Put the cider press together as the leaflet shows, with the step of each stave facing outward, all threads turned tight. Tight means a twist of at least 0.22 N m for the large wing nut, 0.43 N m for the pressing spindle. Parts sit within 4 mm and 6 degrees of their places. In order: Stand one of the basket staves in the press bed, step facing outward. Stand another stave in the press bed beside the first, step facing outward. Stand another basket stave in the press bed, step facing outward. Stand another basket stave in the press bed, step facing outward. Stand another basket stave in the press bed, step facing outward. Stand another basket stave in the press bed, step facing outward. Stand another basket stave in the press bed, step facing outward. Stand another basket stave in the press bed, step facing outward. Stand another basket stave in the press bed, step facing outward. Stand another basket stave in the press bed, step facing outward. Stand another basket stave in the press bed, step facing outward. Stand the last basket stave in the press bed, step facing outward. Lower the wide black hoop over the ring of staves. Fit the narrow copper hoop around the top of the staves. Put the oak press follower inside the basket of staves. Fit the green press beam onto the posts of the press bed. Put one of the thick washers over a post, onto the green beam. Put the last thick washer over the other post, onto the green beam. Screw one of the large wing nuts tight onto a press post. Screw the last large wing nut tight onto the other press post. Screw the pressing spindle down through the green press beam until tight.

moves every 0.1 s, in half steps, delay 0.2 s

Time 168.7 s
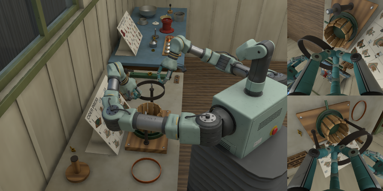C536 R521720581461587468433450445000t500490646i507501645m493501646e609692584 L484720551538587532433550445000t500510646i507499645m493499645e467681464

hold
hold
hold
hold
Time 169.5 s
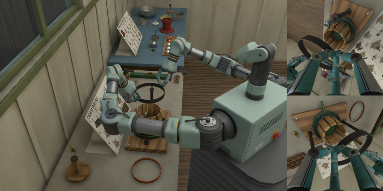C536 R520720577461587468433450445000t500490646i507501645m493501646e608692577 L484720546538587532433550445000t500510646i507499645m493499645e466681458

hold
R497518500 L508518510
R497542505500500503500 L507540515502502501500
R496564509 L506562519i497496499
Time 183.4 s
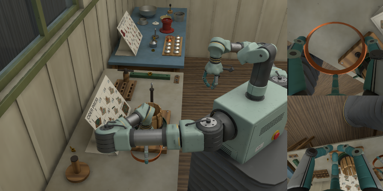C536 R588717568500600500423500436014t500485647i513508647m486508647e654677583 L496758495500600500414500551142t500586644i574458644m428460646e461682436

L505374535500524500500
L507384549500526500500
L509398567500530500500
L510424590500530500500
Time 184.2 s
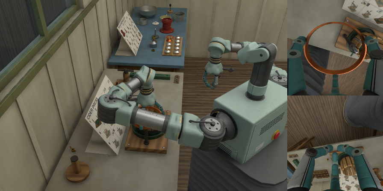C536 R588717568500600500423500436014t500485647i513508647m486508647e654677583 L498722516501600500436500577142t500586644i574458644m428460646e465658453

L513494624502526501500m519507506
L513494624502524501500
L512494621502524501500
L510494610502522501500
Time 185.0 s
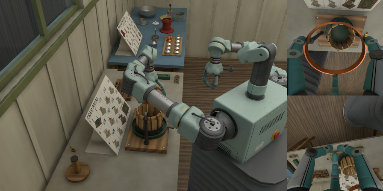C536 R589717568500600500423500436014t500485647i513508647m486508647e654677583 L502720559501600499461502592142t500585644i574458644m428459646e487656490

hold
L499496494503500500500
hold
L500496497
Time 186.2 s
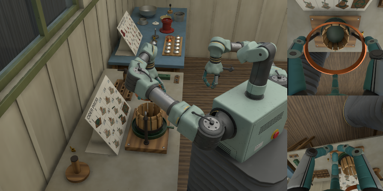C536 R588717569500600500423500436014t500485647i513508647m486508647e654677584 L502720564500600500464500593142t500585644i574458644m428459646e488656495

hold
hold
hold
hold
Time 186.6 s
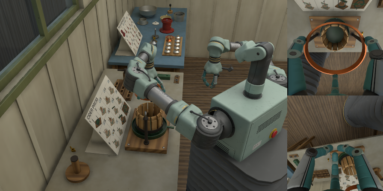C536 R588717569500600500423500437014t500485647i513508647m486508647e654677585 L502720565500600500464500593142t500585644i574458644m428459646e488656495

hold
hold
hold
hold
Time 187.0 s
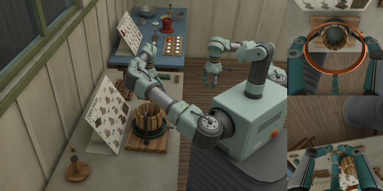C536 R588717570500600500423500437014t500485647i513508647m486508647e654677585 L501720565501600500464500593142t500585644i574458644m428459646e488656495

L501496496
L501502496
L501532496
L499568494
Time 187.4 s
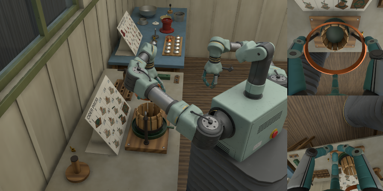C536 R588717570500600500423500437014t500485647i513508647m486508647e654677585 L502720565500600500464500593142t500585644i574458644m428459646e488656495

L499604494
L499620494
L501618496t499489503i480509506m518508505
L501600496
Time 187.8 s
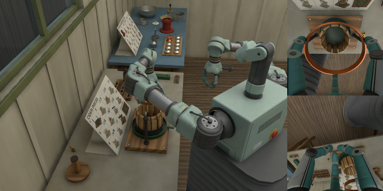C536 R588717570500600500423500437014t500485647i513508647m486508647e654677585 L501730565501600500464500593142t500585644i574458644m428459646e487663496

L501560496
L501526496
hold
Lt499490504
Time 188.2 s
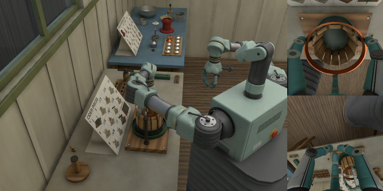C536 R588717570500600500423500437014t500485647i513508647m486508647e654677585 L501749564501600499464501593142t500585644i574458644m428459646e487675497

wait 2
Lt499489504
Lt499489504
L499494494t499489504
Lt499489504
Lt499489504
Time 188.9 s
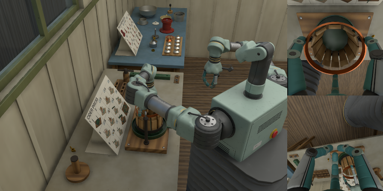C536 R588717570500600500423500437014t500485647i513508647m486508647e654677585 L501750564501600500464500593142t500585644i574458644m428459646e487675496

L499496494t499489504
Lt499489503
Lt499489503m519507505
L501498496t499489503
L502502497t498490504i480510507
L504510498t498490504
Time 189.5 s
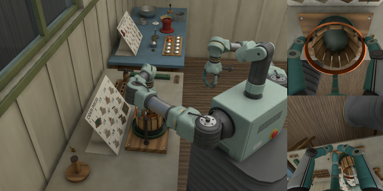C536 R588717570500600500423500437014t500485647i513508647m486508647e654677585 L501750564500600500464500593142t500585644i574458644m428459646e487675496

L504514498t498490504
L502518497t498489504
L500518497t498489504
L500522497t498490503
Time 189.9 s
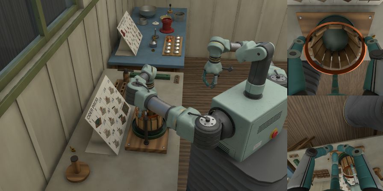C536 R588717570500600500423500437014t500485647i513508647m486508647e654677585 L502752564501600500464500593142t500585644i574458644m429459645e487676496

L500522497t498490503
L501522496t498490503
L501514496t498490504
Lt498490504
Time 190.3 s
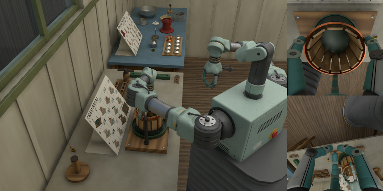C536 R588717570500600500423500437014t500485647i513508647m486508647e654677585 L502756564501600500464500593142t500585644i574458644m429459645e488679497

Lt498490504
Lt498490504
Lt498489503
Lt498489503
Lt498490503
L501500496t499492503i485507506m513506505
L500502497t500498501i495502502m504502502
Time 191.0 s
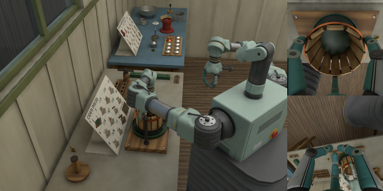C536 R588717570500600500423500437014t500485647i513508647m486508647e654677585 L502758564500600500464500593142t500585644i574458644m429459645e488680497

Lt500501500i501500500m499500500
Lt500502500i502499499m499499500
L501498496t500503499i502499498m498499499
L501484496t500503498i503498498m497498499
L501468496t500508494i509494492m491494493
L500456497t500506495i507495494m493496494
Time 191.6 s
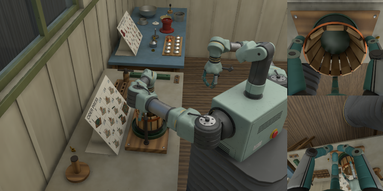C536 R588717570500600500423500437014t500485647i513508647m486508647e654677585 L502758564501600500464500593142t500588643i577456643m426457645e488681497

L501452496t500503498i503498498m496497496
L500452497i498501502
L500456497
L500470497i498501501
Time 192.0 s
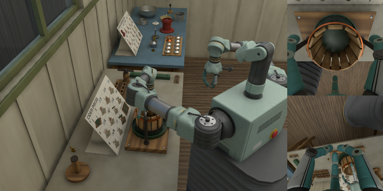C536 R588717570500600500423500437014t500485647i513508647m486508647e654677585 L502752564500600500464500593142t500595638i584452637m419453639e487677496

hold
hold
hold
L479480481500508500500t500496503i497502503m503502503
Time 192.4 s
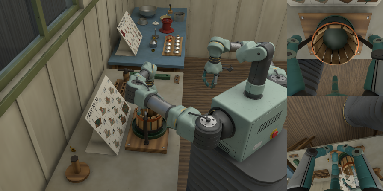C536 R588717570500600500423500437014t500485647i513508647m486508647e654677585 L502747564500600500464500593142t500594639i581453639m419453639e487673496

L456462462499516502500t500488507i490506507m509506507
L426450438499526502500t500488507i490506507m510506507
L411452425499532502500t500490505i489506505m511507505
L401456418497534500500t500493502i490506502m511506502
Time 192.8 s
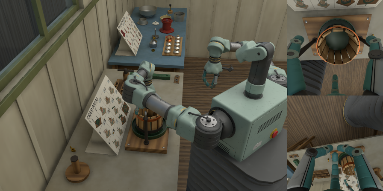C536 R588717570500600500423500437014t500485647i513508647m486508647e654677585 L497743561500600500469500595142t500587644i576456643m424456643e485671494

L399458417496536502500t500494501i490506501m510506501
L399458417496536502500t500495500i490506500m510506500
L399456417496536502500t500495500i490505500m510506500
L401456415496536502500t500491500i491505500m510506500
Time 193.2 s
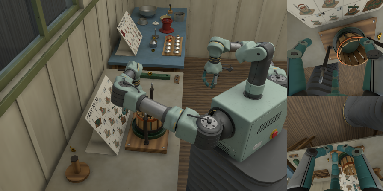C536 R588717569500600500423500437014t500485647i513508647m486508647e654677585 L480736547499600499490501600132t500577647i563464647m437464647e475664480

L401456415498536503500t500491500i490505500m510506500
L399458417498536503500t500491499i490506500m510506500
L399458417498536503500t500492499i491506500m510506500
L399464417497538505500t500492500i490506500m510506500
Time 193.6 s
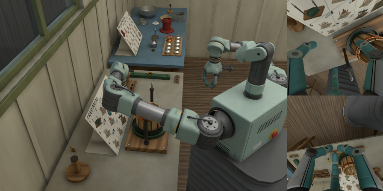C536 R588717570500600500423500437014t500485647i513508647m486508647e654677585 L462729533497600498512503599106t500566647i551470647m450471647e468658466

L401470415497538505500t500491500i490506500m510506500
L399478414497538505500t500491500i490506500m510506500
L396486415498536503500t500490500i491505500m505503500
L396500415499538504500t500491500i495503500m505502500
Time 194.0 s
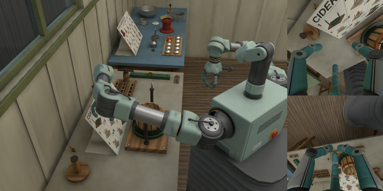C536 R588717569500600500423500437014t500485647i513508647m486508647e654677585 L444723518494600497534505594080t500555647i539478647m462478647e464654453

L399516417499538504500t500489500i496502500m504502500
L406540422499540504500t500488500
L416564428498540506500t500497500i494503499m505503499
L427586437498540506500t500497500i499500500m501500500
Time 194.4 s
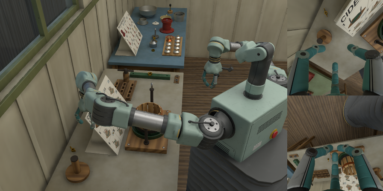C536 R588717569500600500423500437014t500485647i513508647m486508647e654677585 L425724504491600498555506583062t500543647i532482647m468481647e462655442

L436600445499538504500t500497500
L442608450501536506500i502499500
L449610454501532506500
L464606465501526506500
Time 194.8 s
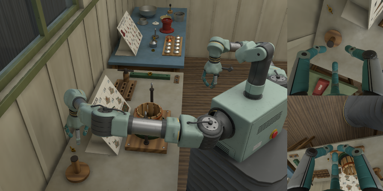C536 R588717569500600500423500437014t500485647i513508647m486508647e654677585 L412740493489599500573508568056t500537647i530482647m470482647e460663438

L478596479500516503500
L491564489
hold
L501502498502502501500
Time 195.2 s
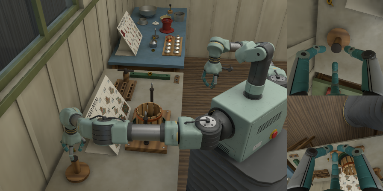C536 R588717569500600500423500437014t500485647i513508647m486508647e654677585 L405758487487599502582510557056t500536647i531482647m469482647e460675438

hold
L506496499
hold
hold
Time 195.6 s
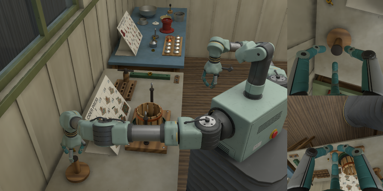C536 R588717569500600500423500437014t500485647i513508647m486508647e654677585 L404760487487599503582510556056t500536647i531482647m469482647e460678438

L504516498499498502500t500495500i496502500m504503500
L506536499t500494500i496503500
L508552499t500494500i496503500m505503500
L504552501t500494500i496503500m505503500
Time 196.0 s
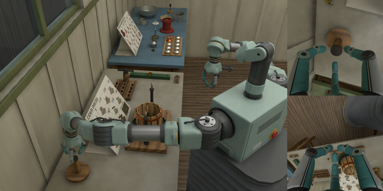C536 R588717569500600500423500437014t500485647i513508647m486508647e654677585 L405762487487599502582510556051t500533647i529483647m471483647e460678438

L504534501t500494500i496502500m505503500
L503516500t500494500i495502500m505503500
L504500498t500494500i495502500m505503500
Lt500499500i496503500m501500500
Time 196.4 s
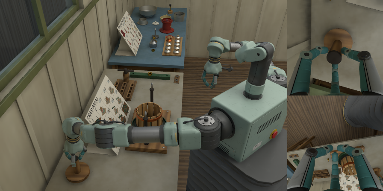C536 R588717569500600500423500437014t500485647i513508647m486508647e654677585 L405771487486599502582510557038t500525647i525486647m477487647e460684441

Lt500494498i494504498m507504497
Lt500484492i481511490m520512489
Lt500479490i476514486m525515486
hold
Lt500481491m523514487
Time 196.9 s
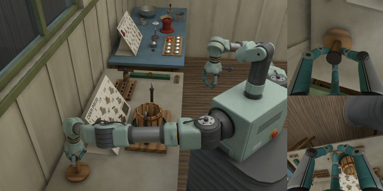C536 R588717569500600500423500437014t500485647i513508647m486508647e654677585 L405771487486599502582510557033t500523647i522487647m479488646e461684441

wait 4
L506494502
L506492502
hold
hold
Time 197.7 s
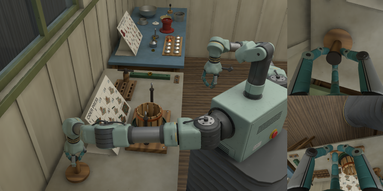C536 R588717569500600500423500437014t500485647i513508647m486508647e654677585 L405771487486599502582510557031t500522646i522487646m480488646e461684441

hold
L506460499
L509424501500502500500
L513386506500506500500t500480490i476514486m524515486
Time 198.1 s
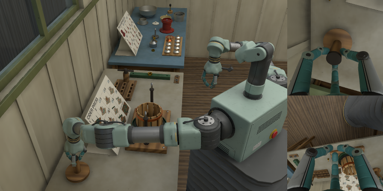C536 R588717569500600500423500437014t500485647i513508647m486508647e654677585 L405771488486599502582510557031t500522646i522488646m480488646e460684441

L521370512500510500500t500479489i474515484m525516484
L527362517500512500500t500476488i471516482m528518482
L532364520500516500500t500474486i469518479m531519479
L534366521500516500500
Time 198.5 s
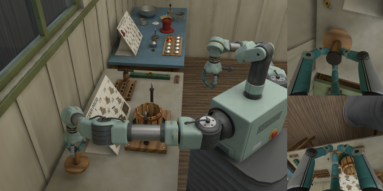C536 R588717569500600500423500437014t500485647i513508647m486508647e654677585 L407752489486599503584510553031t500522646i521488646m480488646e459674436

L534368524500518500500
L534366524500518500500
L536366525498518499500
L539368528498518499500
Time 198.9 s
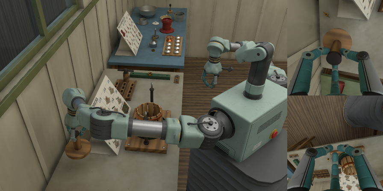C536 R588717569500600500423500437014t500485647i513508647m486508647e654677585 L413730493486599504589510544031t500522646i521488646m480488646e460662432

L546374532500518500500
L562392544500520500500
L579416558500522500500
L596448572499520502500
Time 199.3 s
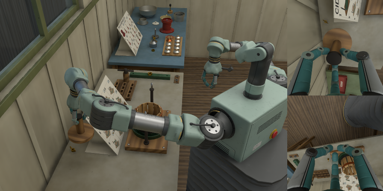C536 R588717569500600500423500437014t500485647i513508647m486508647e654677585 L419708498487599506593510534031t500522646i521488646m480488646e462650433

L603472580500520500500
L607490580500518500500
L609500582500518500500
L607510580500518500500
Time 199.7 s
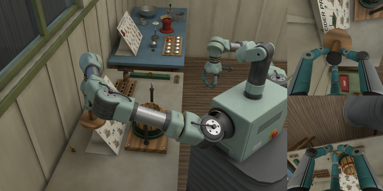C536 R588717569500600500423500437014t500485647i513508647m486508647e654677585 L435699511487599507597511522031t500522646i521488646m480488646e465643438

L607516580500518500500e516496575
L606524579501518498500e519498577
L606526579501518498500e521504581
L604530578501518498500
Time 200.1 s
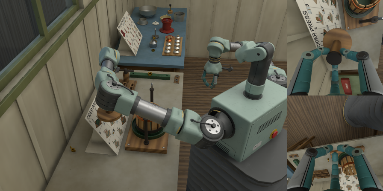C536 R588717569500600500423500437014t500485647i513508647m486508647e654677585 L454702526488599508599511511031t500522646i521488646m480488646e467642449

L604532578500518500500i469517480m530520479
L602532577500518500500
L602532577500518500500
L602532577501518498500
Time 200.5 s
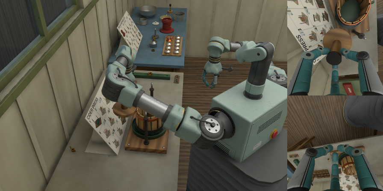C536 R588717569500600500423500437014t500485647i513508647m486508647e654677585 L472708540489599509599511500031t500522646i521488646m480488646e471643463

L604532578503518500500
L601534576503518500500
L596536572502516501500
L572546553500512500500
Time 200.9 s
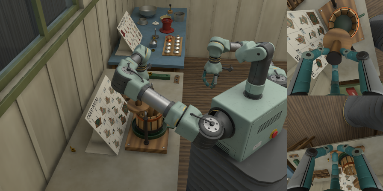C536 R588717570500600500423500437014t500485647i513508647m486508647e654677585 L490714555491599510599510490031t500522646i521488646m480488646e478646478

L547554533500508500500
L521542512
hold
hold
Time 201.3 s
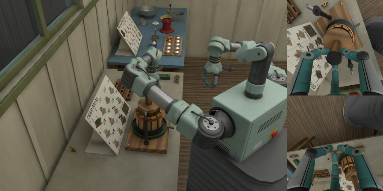C536 R588717570500600500423500437014t500485647i513508647m486508647e654677585 L502723564491599510598510482031t500522646i521488646m480488646e486651491

hold
hold
hold
hold
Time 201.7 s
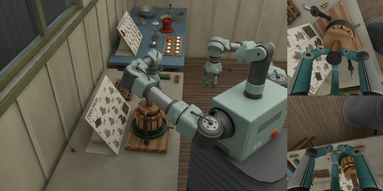C536 R588717569500600500423500437014t500485647i513508647m486508647e654677585 L502725564491599511598510482031t500522646i521488646m480488646e486653492

hold
L498498496
L496498495
hold
L499496494
